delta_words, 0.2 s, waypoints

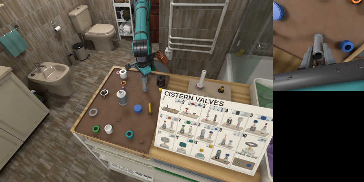R -23 636 656, 0 100 0, -48 0 88, 25. Base. Camera 737, -8 74 66, 99 11 0

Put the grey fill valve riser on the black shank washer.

R right 4 up 28 near 2 ccw 1 close 11 B500500500
